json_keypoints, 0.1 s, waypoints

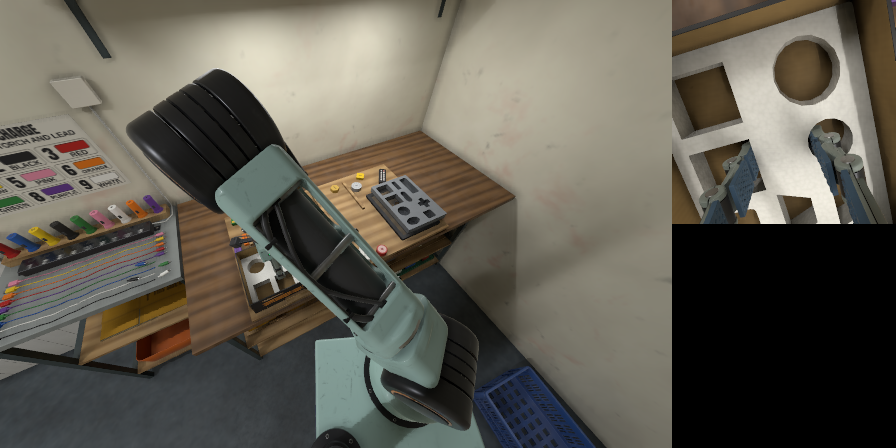R 369 300 46, 0 0 -100, 93 38 0, 53. Base. Camera -4 130 724, 62 -4 -78, -7 -100 0
{"arm": {"points": [369.0, 299.6, 166.5, 335.1, 286.2, 46.5, 402.4, 313.7, 46.5]}, "base": [0.0, 0.0, 0.000]}

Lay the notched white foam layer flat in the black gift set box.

{"arm": {"points": [368.6, 299.5, 167.3, 329.3, 284.5, 47.3, 407.2, 315.6, 47.3]}}
